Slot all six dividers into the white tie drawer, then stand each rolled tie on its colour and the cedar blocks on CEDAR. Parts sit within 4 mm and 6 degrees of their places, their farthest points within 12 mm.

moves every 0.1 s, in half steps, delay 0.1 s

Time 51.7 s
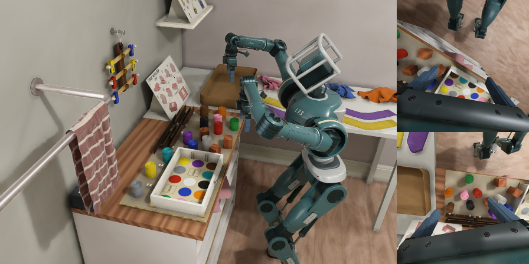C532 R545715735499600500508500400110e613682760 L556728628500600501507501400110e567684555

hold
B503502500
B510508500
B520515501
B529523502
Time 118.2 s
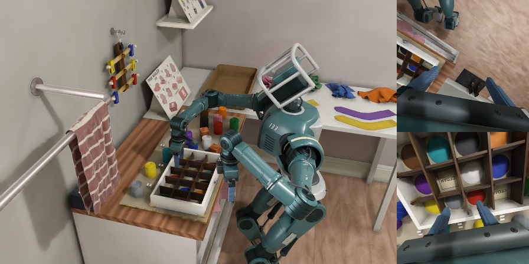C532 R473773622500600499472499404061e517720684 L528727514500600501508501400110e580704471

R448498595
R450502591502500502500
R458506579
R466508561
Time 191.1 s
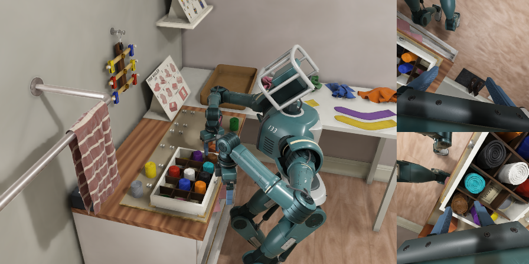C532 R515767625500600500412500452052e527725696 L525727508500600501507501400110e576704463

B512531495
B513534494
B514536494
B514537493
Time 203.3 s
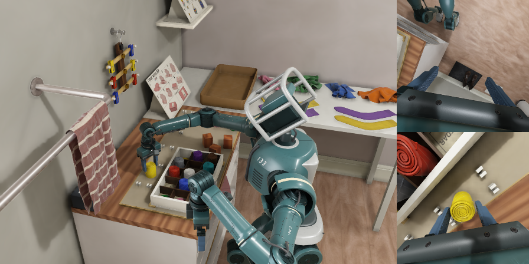C532 R441782617500600500428500431048e512727643 L502728460500600501501501400110e551704413

R500500502500500500495
hold
R500500500
hold
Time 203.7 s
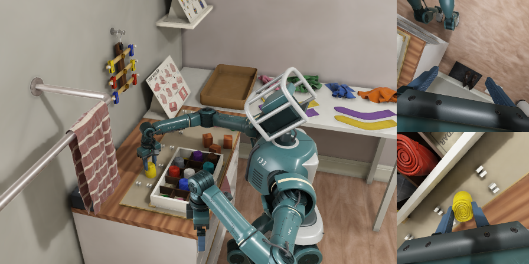C532 R441782617500600500428500431040e512727643 L502728460500600501501501400110e551704413

hold
R500480500
R502456502
R514430510500504500500
R532420519500508500500
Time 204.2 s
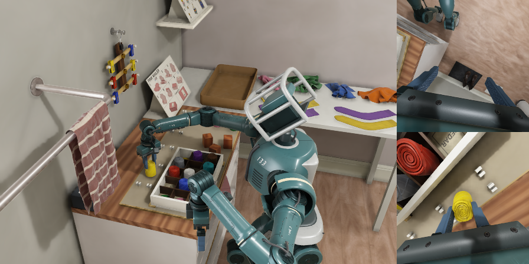C532 R442776618500600500427500431040e512723645 L502728460500600501501501400110e551704413

R550426531500510500500
R567444543500512498500
R578460549500514498500
R583470552500514498500
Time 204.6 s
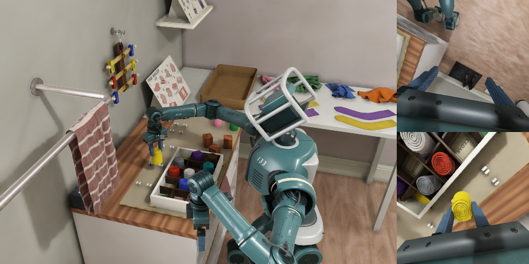C532 R453762625500600500422500437040e522719657 L502728460500600501501501400110e551704413

R585482554500512500500
R585492554500512500500
R585504554500514498500
R580516550500514498500
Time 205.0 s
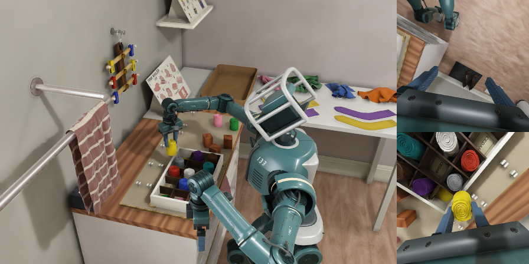C532 R471759636499600500417499445040e540719669 L502728460500600501501501400110e551704413

R559528536500512498500
R537532522500510498500
R514522510
R505508503
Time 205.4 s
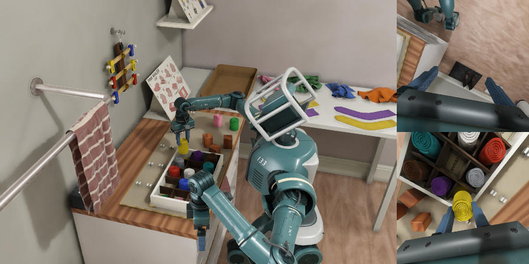C532 R482764643500600500412500452039e550719673 L502728460500600501501501400110e551704413

hold
R500500500
hold
R498514500
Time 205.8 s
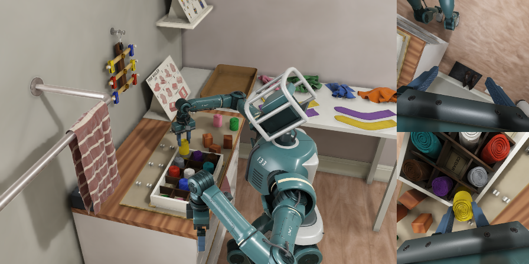C532 R482765643500600500412500452039e550719673 L502728460500600501501501400110e551704413

R498540500
R498558500
R500560500
R500550500
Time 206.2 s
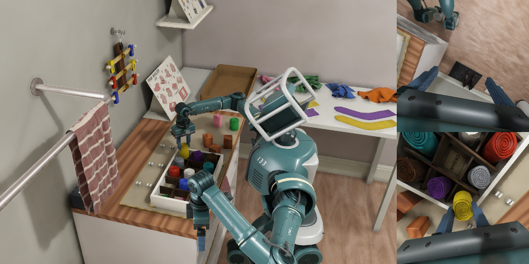C532 R482773643500600500412500452039e550721673 L502728460500600501501501400110e551704413

R502536500
R500520500
R500508500
hold
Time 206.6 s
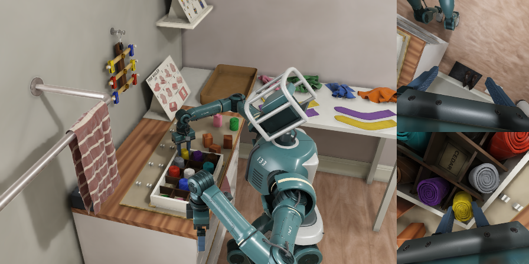C532 R482780643500600500412500452039e550722673 L502728460500600501501501400110e551704413

hold
R500500500500500500513
hold
hold
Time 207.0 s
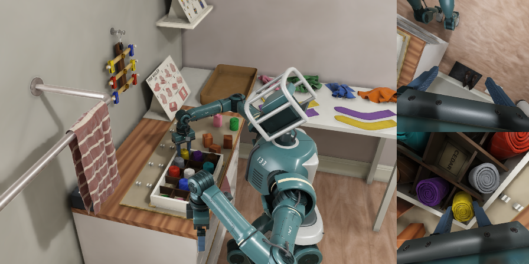C532 R482780643500600500412500452052e550722673 L502728460500600501501501400110e551704413

hold
R500496500e500492500
R500474500
R501452504500502500500
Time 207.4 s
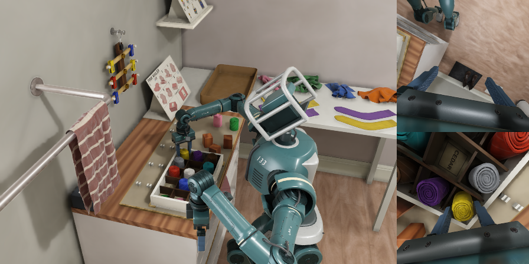C532 R482778643500600500412500452052e550721673 L502727460500600501501501400110e551703413

R513440528500510500500
R529438556500516500500
R543454580500520500500
R549474591500520500500
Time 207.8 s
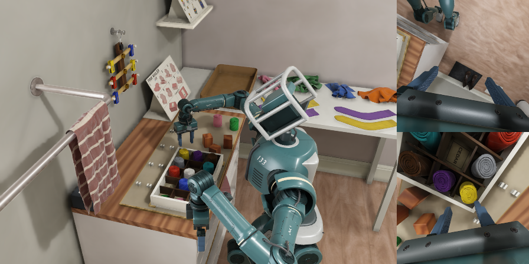C532 R487766653500600500408500461052e558717675 L502728460500600501501501400110e551704413

R550488595500518500500
R550496595500516500500
R550500595500516498500
R550504597500518498500
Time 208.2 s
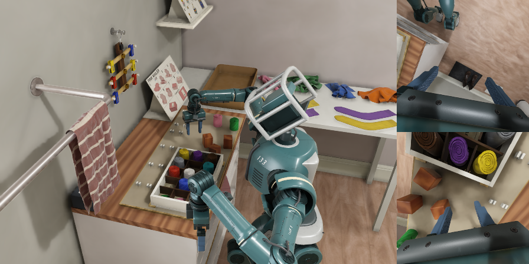C532 R498765673500600500404500473052e572714677 L502728460500600501501501400110e551704413

R548506597500518500500
R550508595500516500500e543496500
R550510595502516500500
R548510595502516500500
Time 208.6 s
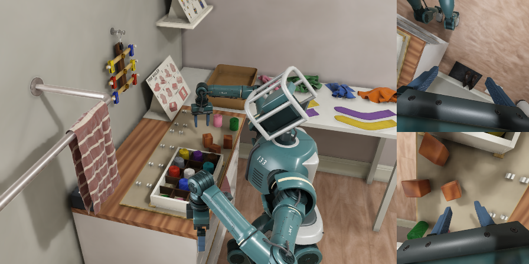C532 R508766693500600500401500485052e581713677 L502728460500600501501501400110e551704413

R550512595502516500500
R550514595500516500500
R550514595500516500500
R548516595500518500500
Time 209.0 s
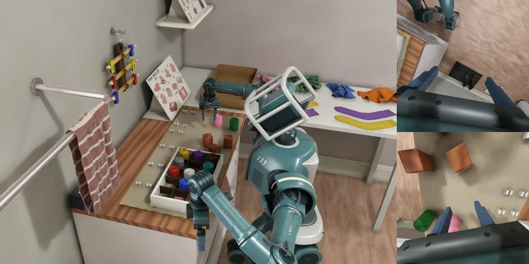C532 R519769714500600500400500497052e584712677 L502727460500600501501501400110e551704413

R548518595502518500500
R547520591502518500500
R538518574502518500500
R526516554502518500500
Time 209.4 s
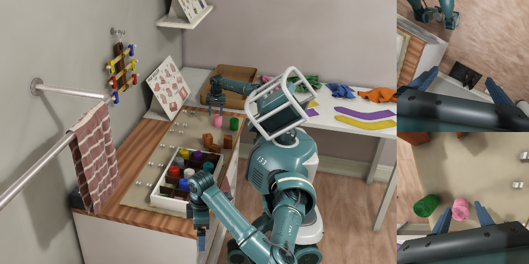C532 R529772732500600500401500510052e580713677 L502727460500600501501501400110e551704413

R513510528
hold
R500500502
hold
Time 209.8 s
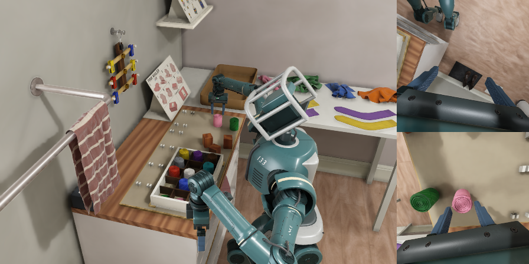C532 R531774736500600501401500515052e578713677 L502728460500600501501501400110e551704413

hold
R500506498500502500509
R502514498498502500500
R502524498
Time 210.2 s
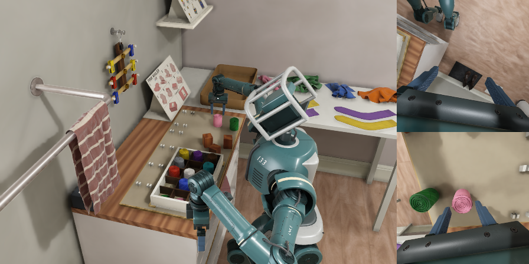C532 R531775736500600500401500516061e578713677 L502728460500600501501501400110e551704413

R500532500
R500532500
R500526500
R500514498
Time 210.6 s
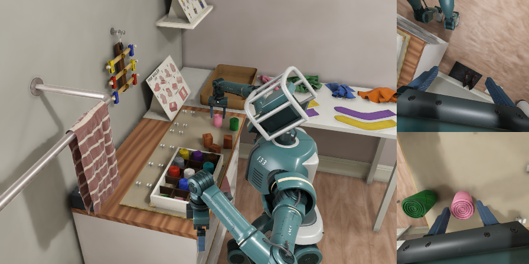C532 R531781736500600500401500516061e576714677 L502728460500600501501501400110e551704413

hold
R500500500
hold
R500500500500500500480
hold
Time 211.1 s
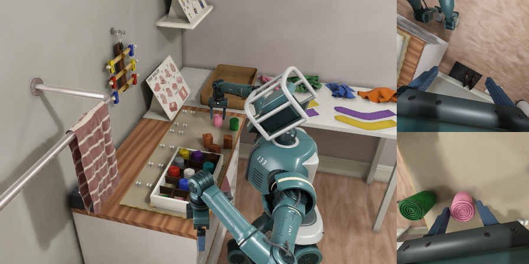C532 R531782736500600500401500516061e576714677 L502728460500600501501501400110e551704413

R500498500
hold
R500500500500500500497
R500500500
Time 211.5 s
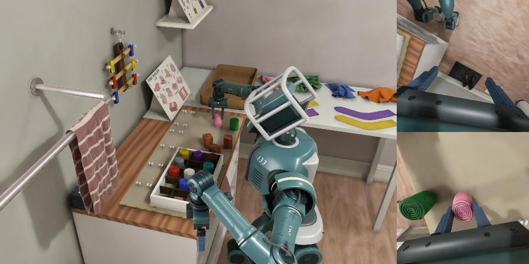C532 R531782735500600500401500516040e576714677 L502728460500600501501501400110e551704413

hold
R500496500
R500476500
R497454494
R490440465e535494500
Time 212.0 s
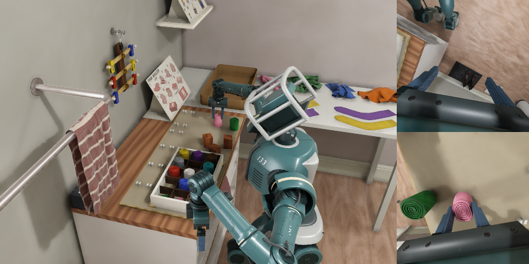C532 R531778735500600500401500516040e578713677 L502727460500600501501501400110e551704413

R480440433
R473450409
R471464400
R468474394500500500500
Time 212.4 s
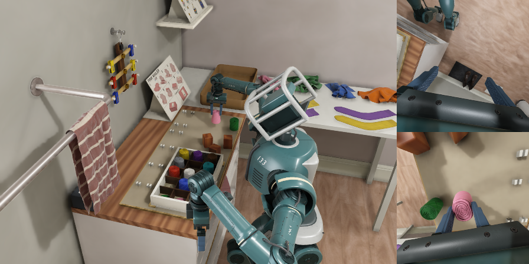C532 R527767721500600500401500516040e588711676 L502728460500600501501501400110e551704413

R466478392
R466480392
R468484392e500504500
R468486390e492510503
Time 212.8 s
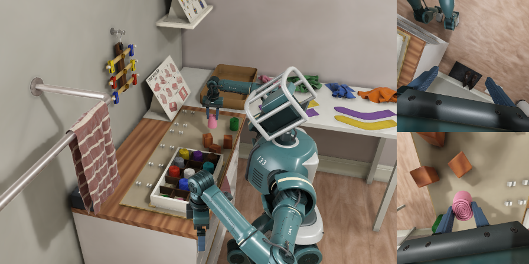C532 R520763701500600501401500516040e591710675 L502727460500600501501501400110e551704413

R466486390
R464488391
R468492392
R466490392
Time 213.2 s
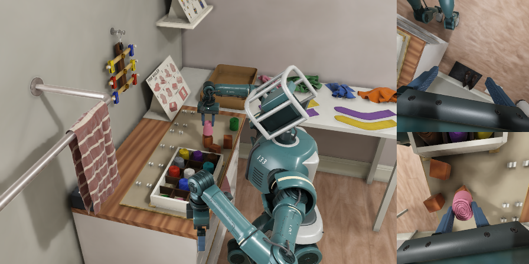C532 R512760676500600500401500516040e586711676 L502728460500600501501501400110e551703412

R466490392
R466492392
R468494392
R468494392500500500500
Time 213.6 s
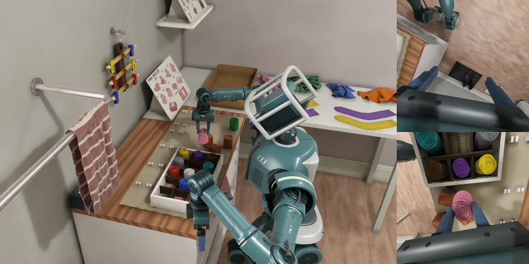C532 R505758653500600500401500515040e573713677 L502728460500600501501501400110e551703412

R466494392
R466494392
R466496392
R466496392
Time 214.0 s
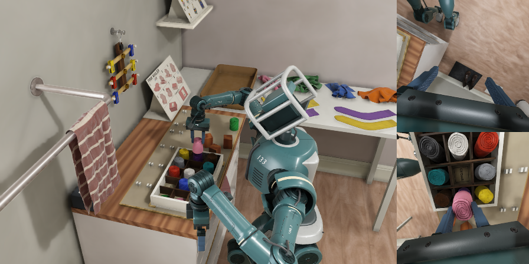C532 R498757630500600500401500515039e553717674 L502727460500600501501501400110e551703412

R466498392
R468498392
R468500392e402506443
R466502392e407502436
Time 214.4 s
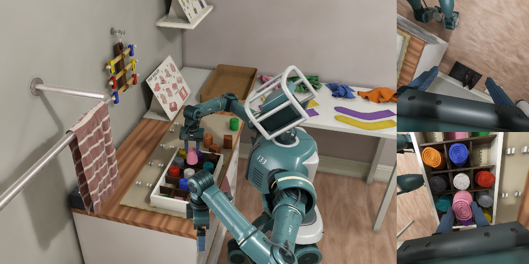C532 R491757607501600500401501515039e531720663 L502728460500600500501500400110e551703413

R466502392e411498427
R468504392e421484425
R468508392e429482422
R466514394
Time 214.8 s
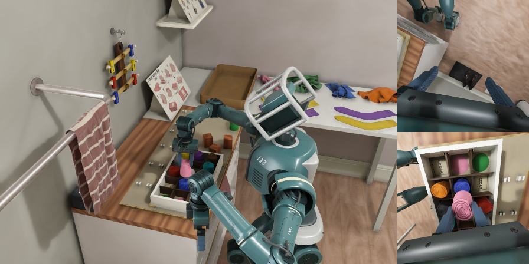C532 R484757584501600500401501516039e514717647 L502727460500600501501501400110e551703413

R469520400
R479528429
R489536463
R496526489
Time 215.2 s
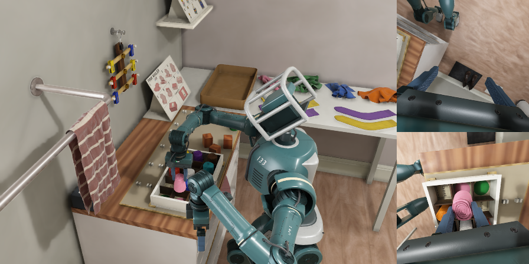C532 R478762566501600500401501516039e506720634 L502728460500600501501501400110e551704413

hold
hold
hold
hold
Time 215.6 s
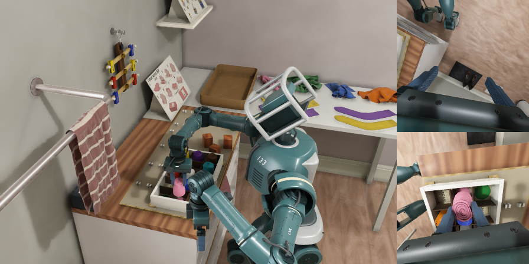C532 R478765565500600500401500516039e506720634 L502728460500600501501501400110e551704413

hold
hold
hold
R502524500
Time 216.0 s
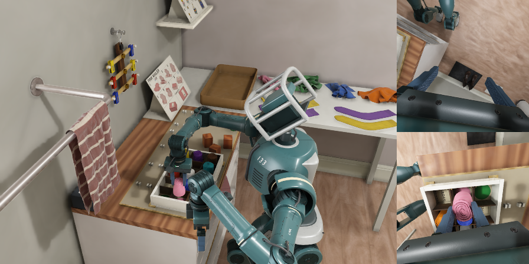C532 R478765565500600500401500516039e506720634 L502728460500600501501501400110e551704413

R504550499498498502500
R502562500
R500556502
R500544500
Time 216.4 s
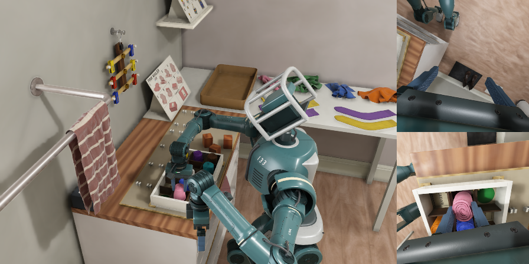C532 R478776565499600499401500515039e507726635 L502728460500600501501501400110e551704413

R500530500
R500514500
hold
hold
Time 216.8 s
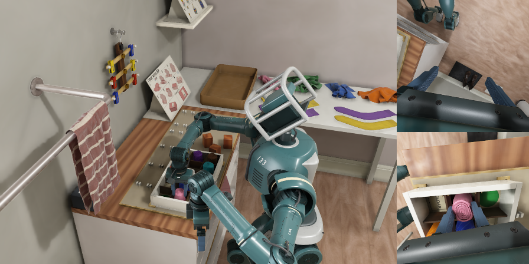C532 R478780565499600499401499515039e507728635 L502728460500600501501501400110e551704413

R500500500500500500522
hold
hold
hold
R500496500
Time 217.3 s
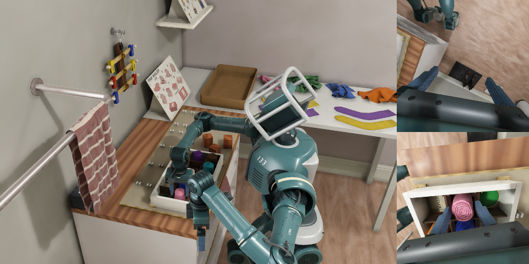C532 R478780565499600499401499515061e507728635 L502728460500600501501501400110e551704413

R500474500
R503450508
R520448541
R537462579500498500500
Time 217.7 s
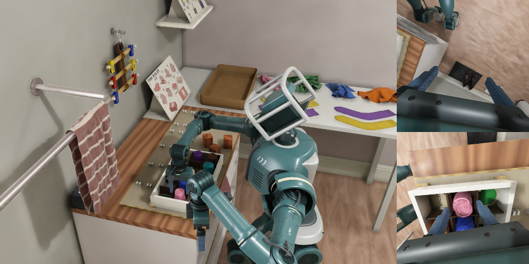C532 R479773567499600499401499515061e508724638 L502728460500600501501501400110e551704413

R547476599502496500500
R549486603
R549492603500498498500
R550496605500498498500
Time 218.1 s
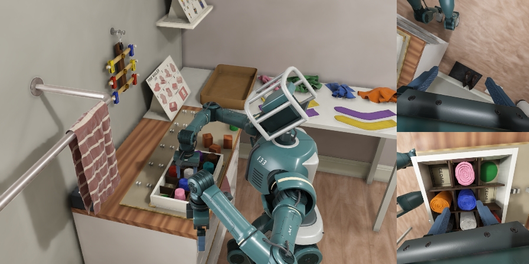C532 R487768584499600500401499513061e518722652 L502728460500600501501501400110e551704413

R550498605
R549498603502498498500
R547500603502496498500
R547500603
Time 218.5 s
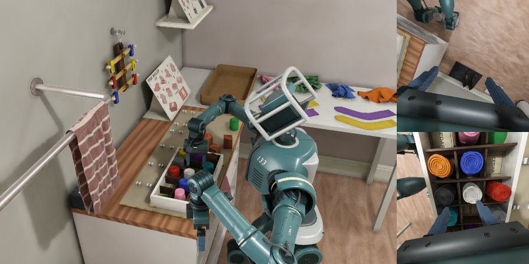C532 R499768609499600500401500511061e546720671 L502728460500600501501501400110e551704413

R549502603
R549502603500498500500
R548502605
R550502605500498500500
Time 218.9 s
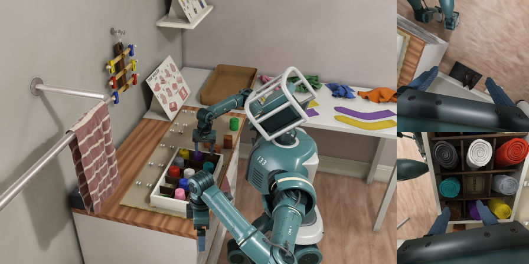C532 R508768628499600500400499510061e566716677 L502728460500600501501501400110e551704413

R550504605e608478492
R549504603502498498500e595484487
R547504603e584488483
R548504605500498500500e575488478
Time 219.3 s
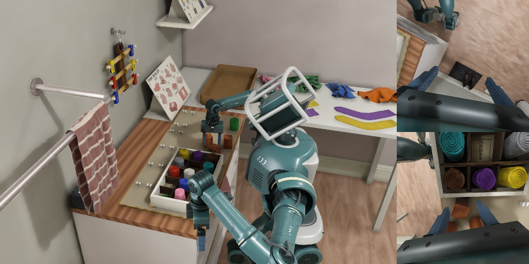C532 R520769653500600500400500508061e594711675 L502727460500600501501501400110e551704413

R548506605500498500500e567488478
R549506603500496500500e557494479
R549506603
R548506605
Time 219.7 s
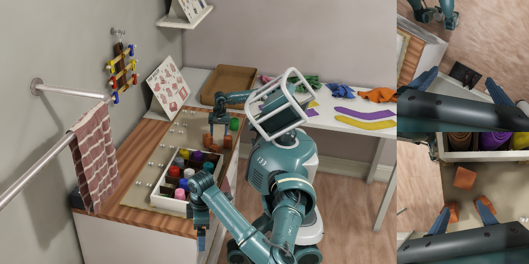C532 R529770673500600499400500507061e604710671 L502727460500600501501501400110e551704413

R548508605502498500500
R547506603e519500490
R549506603502496500500e508508497
R549508603
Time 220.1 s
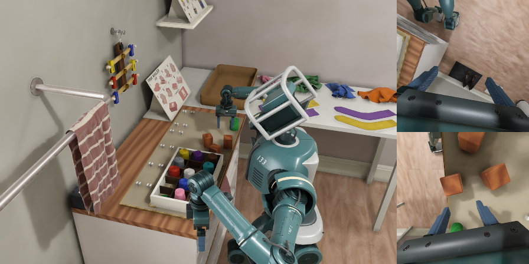C532 R541771697499600500400499505061e610709669 L502728460500600501501501400110e551704413

R547508603
R545510602500498500500
R538510587500496500500
R531510568502496500500e481512510
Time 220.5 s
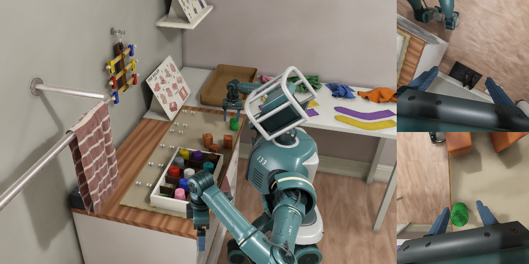C532 R550772716499600499400499504061e608709670 L502727460500600501501501400110e551704413

R515506538
hold
hold
R500500500
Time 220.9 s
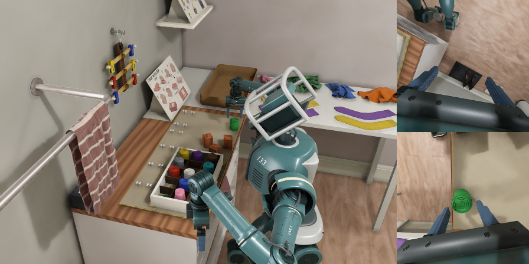C532 R554774725499600500400499502061e605711671 L502728460500600501501501400110e551704413

hold
R504508499
R506518497
R504534497
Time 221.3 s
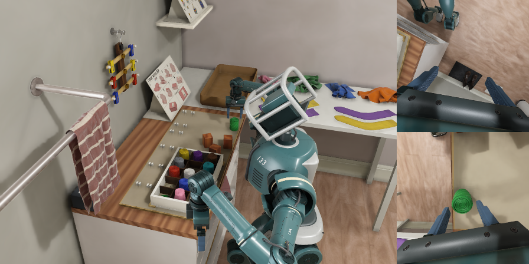C532 R555776725500600500400500502061e606711671 L502728460500600501501501400110e551704413

R500544500
R498532500
hold
hold
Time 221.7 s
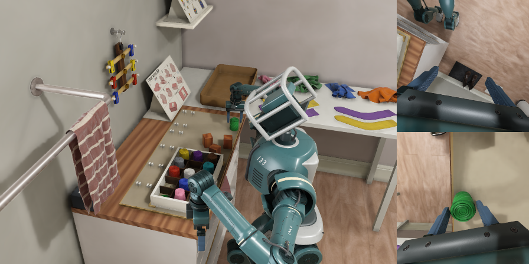C532 R555782725500600500400500502061e605712671 L502728460500600501501501400110e551704413

R500500500
R500500500500500500480
hold
R500498500
R500498500
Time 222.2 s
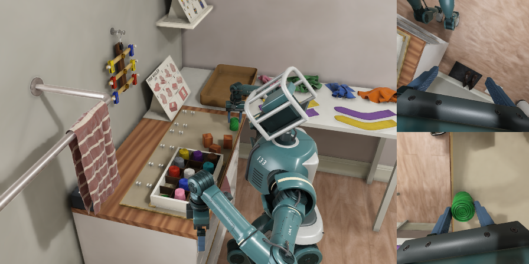C532 R555782725500600500400500502043e605712671 L502728460500600501501501400110e551704413

R500498500500500500497
hold
hold
R500478500
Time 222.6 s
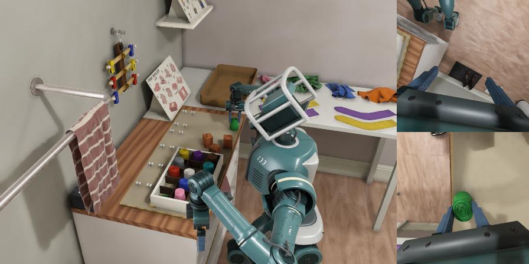C532 R555781725500600500400500502040e605712671 L502728460500600501501501400110e551704413

R497454494
R485436472500494498500
R468432445500490500500e515490493
R453442423500490500500e515496493
